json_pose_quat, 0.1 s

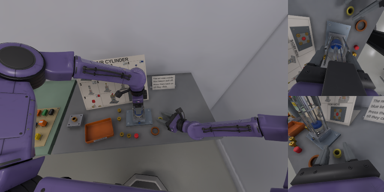R 481 -58 41, 50 74 -46, 83 -56 0, 44. L 489 77 129, 0 0 -100, -98 -19 0, 70. Base. Head 6 51. Camera 126 8 681, 62 6 -78, 10 -99 0
{"right": {"position": [0.481, -0.058, 0.041], "rotation": [0.245, -0.753, -0.401, -0.461], "gripper": 0.044}, "left": {"position": [0.489, 0.077, 0.129], "rotation": [0.001, 0.772, -0.635, 0.000], "gripper": 0.070}, "base": [0.000, 0.000, 0.000], "head": [0.102, 0.898]}

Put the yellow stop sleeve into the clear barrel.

{"left": {"position": [0.489, 0.077, 0.152]}}
